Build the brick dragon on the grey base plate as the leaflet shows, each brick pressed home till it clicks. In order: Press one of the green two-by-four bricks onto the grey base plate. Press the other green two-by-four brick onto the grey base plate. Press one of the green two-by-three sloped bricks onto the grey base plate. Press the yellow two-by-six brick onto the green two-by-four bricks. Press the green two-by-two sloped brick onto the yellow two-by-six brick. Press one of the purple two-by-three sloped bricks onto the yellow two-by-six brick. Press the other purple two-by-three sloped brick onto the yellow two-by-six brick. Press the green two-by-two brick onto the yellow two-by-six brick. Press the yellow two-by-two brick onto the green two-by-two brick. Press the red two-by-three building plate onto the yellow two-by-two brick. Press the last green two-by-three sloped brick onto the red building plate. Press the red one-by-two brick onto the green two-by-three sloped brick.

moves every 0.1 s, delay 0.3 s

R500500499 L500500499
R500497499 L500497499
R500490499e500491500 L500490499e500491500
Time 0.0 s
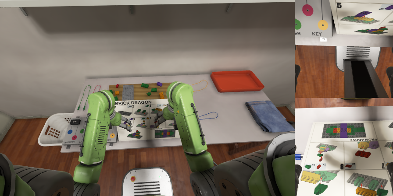C554 R529650314500600500400500495126t518426647i518574647m482574647r482426647e548615244 L458656308500600500600500505126t518574647i518426647m482426647r482574647e450617235

R500482499e500483500 L500482499e500483500
R500475499e500476500 L500475499e500477500
R500474499e500475500 L500474499e500476500
R500475499e500476500 L500475499e500475500
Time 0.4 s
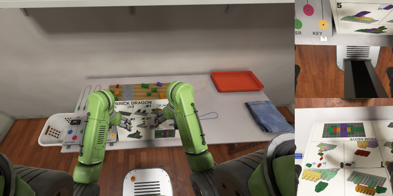C554 R529649313500600500400500495126t518426647i518574647m482574647r482426647e548614244 L458655308500600500600500505126t518574647i518426647m482426647r482574647e450616235

R500477499e500478500 L500477499e500477500
R500480500e500480500 L500480500e500479500
R500486500e501485499 L500486500e499484499
hold
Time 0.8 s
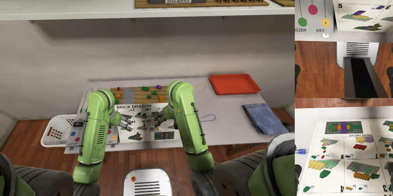C554 R529648314500600500400500495126t518426647i518574647m482574647r482426647e548615244 L458654308500600500600500505126t518574647i518426647m482426647r482574647e450617236

hold
Re501500499 Le500500500
hold
hold
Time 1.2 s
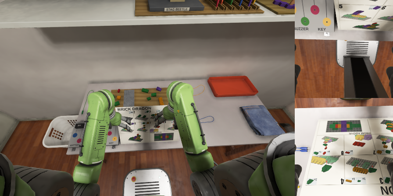C554 R529649314500600500400500495126t518426647i518574647m482574647r482426647e548614244 L458655308500600500600500505126t518574647i518426647m482426647r482574647e450616235

L501499505
L502499513
R500499499 L503499525
Re500498500 L503499535e504503536
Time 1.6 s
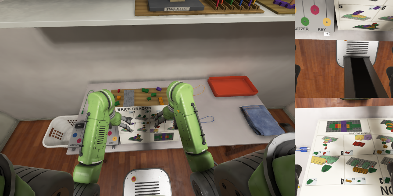C554 R529649314500600500400500495126t518426647i518574647m482574647r482426647e548614244 L458655308500600500600500505126t518574647i518426647m482426647r482574647e450616235

L499499537500498500500
L492499533501496500500
L476500521501492500500
L461499508501487500500
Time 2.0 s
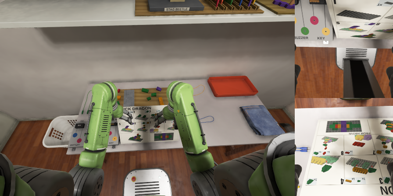C554 R529649314500600500400500495126t518426647i518574647m482574647r482426647e548614244 L459655320500600499600500505126t518574647i518426647m482426647r482574647e451616246

L444499498501482500500
L434499492501479500500
L432500486500478501500
L436500483500479501500
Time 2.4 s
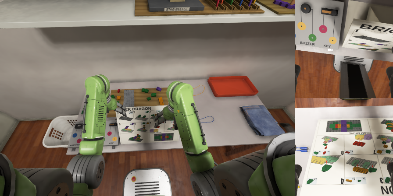C554 R529650313500600500400500495126t518426647i518574647m482574647r482426647e548614243 L447655327500600499598500520126t518574647i518426647m482426647r482574647e450616254

L447499483500482501500
L461499485500486501500
L478499489500492501500
L490499493500496501500
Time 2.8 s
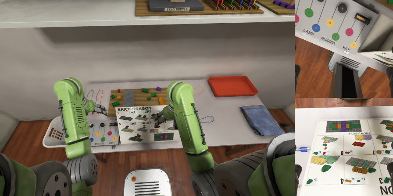C554 R529649314500600500400500495126t518426647i518574647m482574647r482426647e549614244 L420655322501600500587499549126t518574647i518426647m482426647r482574647e445616254

L497499497
hold
hold
hold
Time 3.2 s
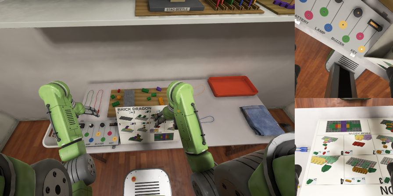C554 R529649313500600500400500495126t518426647i518574647m482574647r482426647e549614244 L411655319501600500581499558126t518574647i518426647m482426647r482574647e443616253

hold
hold
L501498498
hold
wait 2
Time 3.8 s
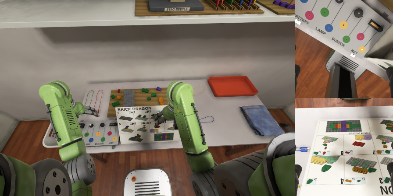C554 R529649314500600500400500495126t518426647i518574647m482574647r482426647e549614244 L411655319500600500581500558126t518574647i518426647m482426647r482574647e443616253

B502499503
B509497512
L500500499 B520493525
B531489538
B540486549
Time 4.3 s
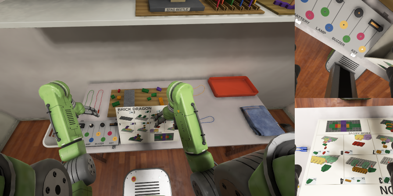C554 R529649314500600500400500495126t518426647i518574647m482574647r482426647e549614244 L411655319500600500581500558126t518574647i518426647m482426647r482574647e443616253

B548485558
B553484565
B556483570
B557482571
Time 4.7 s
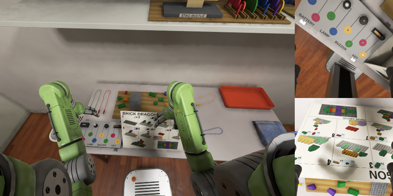C554 R529649314500600500400500495126t518426647i518574647m482574647r482426647e548614242 L411655320500600500581500558126t518574647i518426647m482426647r482574647e443616253

B556483569
B552484564
B545486557
B538487548
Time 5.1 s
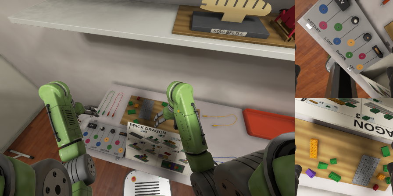C554 R529650313500600500400500495126t518426647i518574647m482574647r482426647e548614240 L411655319500600500581500558126t518574647i518426647m482426647r482574647e442616251

B529490537
B519493524
B508497510
hold
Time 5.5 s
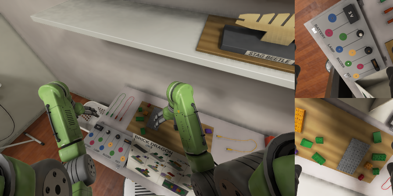C554 R529650312500600500400500495126t518426647i518574647m482574647r482426647e548614240 L411655318500600500581500558126t518574647i518426647m482426647r482574647e442616250

hold
B499503501
B495510501
B490518500
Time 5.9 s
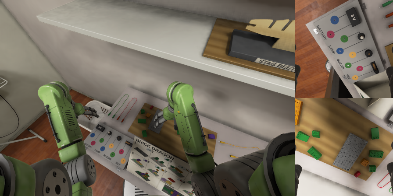C554 R529649313500600500400500495126t518426647i518574647m482574647r482426647e549614243 L411655318500600500581500558126t518574647i518426647m482426647r482574647e443616251

B488519500
hold
hold
hold
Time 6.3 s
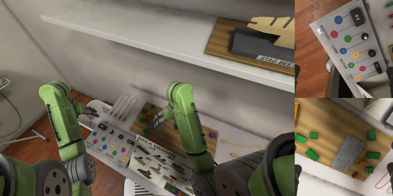C554 R529650313500600500400500495126t518426647i518574647m482574647r482426647e548614243 L410655318500600500581500558126t518574647i518426647m482426647r482574647e442616252

hold
hold
hold
hold
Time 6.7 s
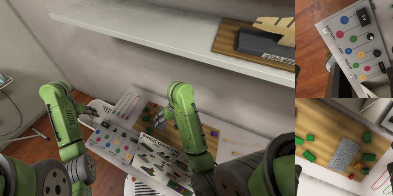C554 R530649314500600500400500495126t518426647i518574647m482574647r482426647e550614245 L412655319501600500581499558126t518574647i518426647m482426647r482574647e444616254

hold
hold
hold
hold
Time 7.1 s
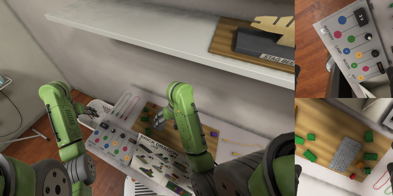C554 R529649313500600500400500495126t518426647i518574647m482574647r482426647e548614243 L411655318500600500581500558126t518574647i518426647m482426647r482574647e443616252

R501509502500498500500t500505500i500495500m500495500r500505500
R497519504500495500500t500511500i500489500m500489500r500511500
R492529507500491500500t500512500i500489500m500489500r500511500
R488534511500486500500t500510499i500489499m500489499r500511499
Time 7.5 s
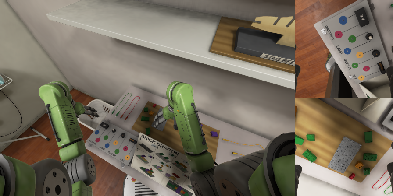C554 R529650314500600500400500494126t518426647i518574647m482574647r482426647e548614244 L411655319500600500581500558126t518574647i518426647m482426647r482574647e443616253

R484536517500481500500t500507500i500489500m500489500r500511500e495517514
R481537521501476501500t500505500i500489500m500489500r500511500e493513518 Le500499500
R478536525501472501500t500505500i500488500m500488500r500512500
R477533527501470501500t500506500i500489500m500489500r500511500
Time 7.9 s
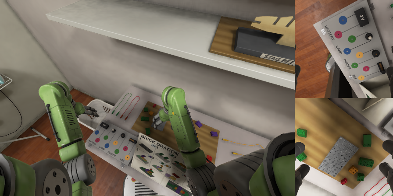C554 R526663318501600499402500478103t518440647i518560647m482560647r482440647e548622247 L411655319500600500581500558126t518574647i518426647m482426647r482574647e443616253

R475530529501469501500t500507500i500489500m500489500r500511500
R475529528501468501500t500508500i500488500m500488500r500512500
R474527528501468501500t500509500i500488500m500488500r500512500
R475526528502468501500t500509500i500489500m500489500r500511500
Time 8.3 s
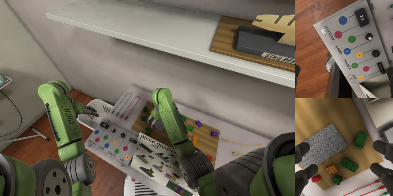C554 R516677329500600499419500442083t518447647i518546647m482546647r482454647e544626257 L411654319500600500581500558126t518574647i518426647m482426647r482574647e443615253

R476525528502469501500t500509500i500495500m500495500r500505500
R478525526501471501500t500510500i500496500m500496500r500504500
R480524522501475501500t500504500
R484523518501479501500t500508499i500485497m500485497r500515497
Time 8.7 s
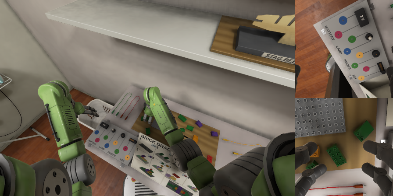C554 R505689341500600499453499412060t518457647i518533647m482533647r482467647e537627269 L411654318500600500581500558126t518574647i518426647m482426647r482574647e443615252

R489523513501484501500t500502500i500499500m500499500r500501500
R493522509501489501500t500505500
R496520504
R499516501501498500500
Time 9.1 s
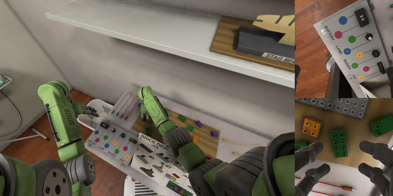C554 R497699350500600499486499401043t518466646i518526646m482526646r482474646e531626280 L411654318500600500581500558126t518574647i518426647m482426647r482574647e443615252

R501512499
R501507499
hold
hold
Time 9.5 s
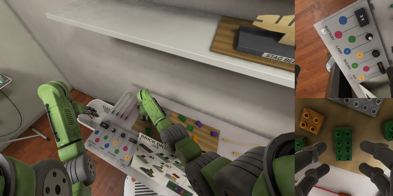C554 R496707352500600499493499400045t518469647i518530647m482530647r482470647e528626285 L411654318500600500581500558126t518574647i518426647m482426647r482574647e443615252

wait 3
R501499499
hold
hold
R501502499
R502506499
R502511499
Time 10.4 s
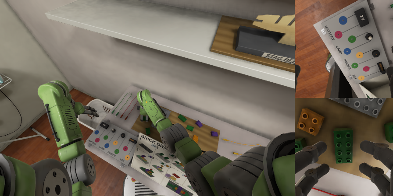C554 R496708352500600500493500400045t518469647i518530647m482530647r482470647e528627285 L411654318500600500581500558126t518574647i518426647m482426647r482574647e443615252

R501514499
R501514499
R501512499
R501508499
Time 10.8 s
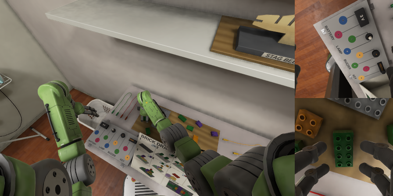C554 R496712352500600499493499400045t518469647i518530647m482530647r482470647e528627285 L411654318500600500581500558126t518574647i518426647m482426647r482574647e443615252

R501505499
hold
hold
hold
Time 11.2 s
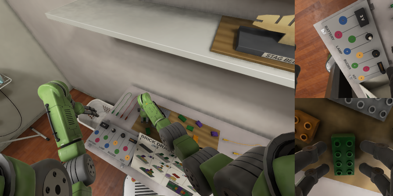C554 R496716352500600499493499400045t518469647i518530647m482530647r482470647e528627287 L411654318500600500581500558126t518574647i518426647m482426647r482574647e443615252

Rt500506500i500494500m500494500r500506500
Rt500511500i500488500m500488500r500512500
Rt500512500i500488500m500488500r500512500
Rt500512500i500487500m500487500r500513500
Rt500506498i500491497m500491497r500509497
Rt500517492i500473487m500473487r500526488
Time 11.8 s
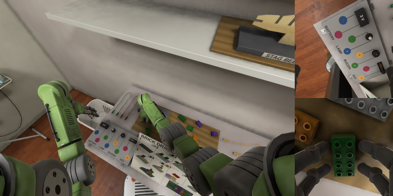C554 R496717352500600500493500400035t518475647i518526647m482526647r482474647e528627287 L411654318500600500581500558126t518574647i518426647m482426647r482574647e443615252

Rt500528484i500459475m500459475r500540475
Rt500531483i500457473m500457473r500543473
R500498499i500458475m500458475
R500495499
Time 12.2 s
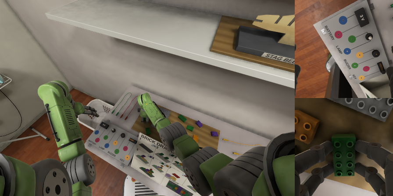C554 R496717352500600499493499400026t518479647i518521647m482521647r482479647e528627287 L411654318500600500581500558126t518574647i518426647m482426647r482574647e443615252

R504490499501501500500r500542475
R511485498501503500500
R522486495500508500500
R533490492500513500500
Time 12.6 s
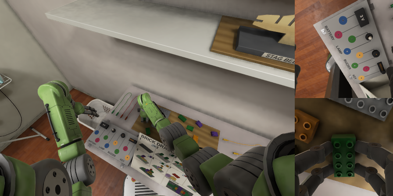C554 R496716352500600499493499400024t518480646i518520646m482520646r482480646e528627287 L411654318500600500581500558126t518574647i518426647m482426647r482574647e443615252

R543494490500516500500
R548497490500518500500
R545499490499517500500
R535500492499513500500
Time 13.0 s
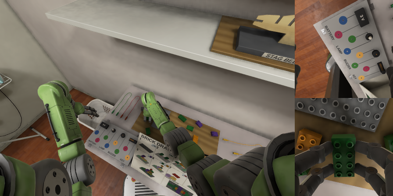C554 R504711350500600500482500402024t518480646i518520646m482520646r482480646e533630281 L411654318500600500581500558126t518574647i518426647m482426647r482574647e443615252

R523500495500509500500
R512500497
R504500498500501499500
hold
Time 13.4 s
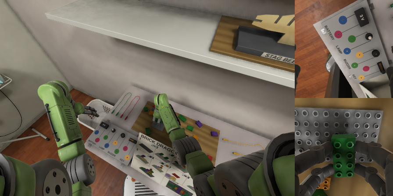C554 R520711347499600500462500408024t518480646i518520646m482520646r482480646e541633273 L411654318500600500581500558126t518574647i518426647m482426647r482574647e443615252

hold
hold
R500504499
R500508500
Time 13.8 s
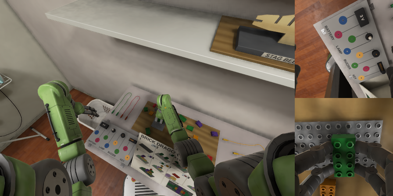C554 R525711346500600500456500410024t518480646i518520646m482520646r482480646e542633272 L411654318500600500581500558126t518574647i518426647m482426647r482574647e443615252

R500508500
R501506499
R501504499
R501503499
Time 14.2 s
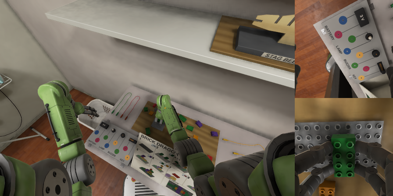C554 R525712346500600500457500410024t518480646i518520646m482520646r482480646e542634273 L411654318500600500581500558126t518574647i518426647m482426647r482574647e443615252

R500504499
R500506498
R501510497
R501515497
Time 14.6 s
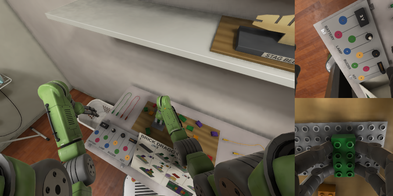C554 R525715346500600500457500410024t518480646i518520646m482520646r482480646e542634273 L411654318500600500581500558126t518574647i518426647m482426647r482574647e443615252

R501519496
R501519496
R501519496
hold
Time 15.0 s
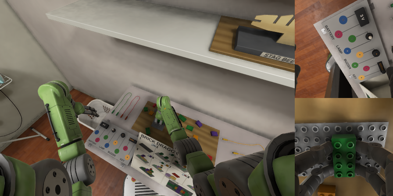C554 R525716348500600501457501410024t518480645i518521646m482521646r482480646e542634275 L411654319500600500581500558126t518574647i518426647m482426647r482574647e443615254

hold
R501509497t500522490i500467484m500467484r500533484
R501501497t500508497i500487496m500487496r500512496
R501499498t500499500i500500501m500500501r500501500
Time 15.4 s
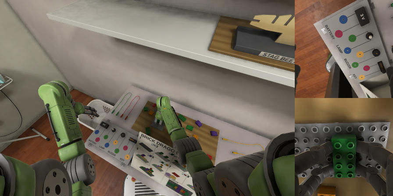C554 R525717349500600501457501410024t519481645i518521645m482521645r482480645e541635276 L411654319500600501581499558126t518574647i518426647m482426647r482574647e443615255

Ri500501500m500501500r500499500
Rt500499500i500501500m500501500
R500499497t500499500i500501500m500501500r500499500
Rt500495500i500505500m500506500r500494500
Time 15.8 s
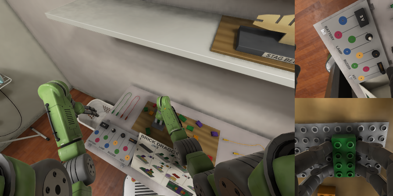C554 R525716346500600500457500410028t519478645i518523646m482522646r482479646e542634273 L411654318500600500581500558126t518574647i518426647m482426647r482574647e443615252

Rt500491501i500508500m500508500r500491500
R501497500t500493501i500506500
R502492500m500503500r500496500
R506486500500502500500
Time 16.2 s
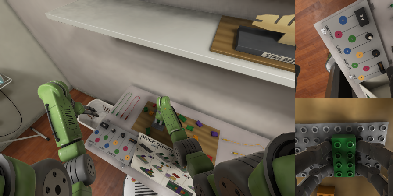C554 R525716346500600500457500410034t519475646i518525646m482526646r482475646e542634273 L411654318500600500581500558126t518574647i518426647m482426647r482574647e443615252

R514482501500504500500
R526482503500506500500
R538487504500509500500
R551493507500512500500
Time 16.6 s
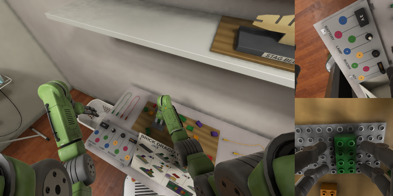C554 R526712346500600500455500411044t519470646i518530646m482531646r482469646e542634272 L411654318500600500581500558126t518574647i518426647m482426647r482574647e443615252

R559497508500514500500
R561500509500515500500
R558501508500514499500e517493514
R548504507500512499500
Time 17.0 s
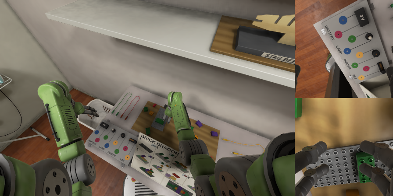C554 R544707349499600500443500418044t519470646i518530646m482530646r482469646e547633272 L411654318500600500581500558126t518574647i518426647m482426647r482574647e443615252

R535508504500509499500
R521509502500505499500
R510506501500503499500
R504503499
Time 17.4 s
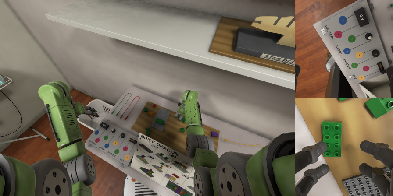C554 R566709352499600500428499431044t519470646i518530646m482530646r482469646e553632277 L411655318500600500582500558126t518574647i518426647m482426647r482574647e443616252

R501501499
hold
hold
hold
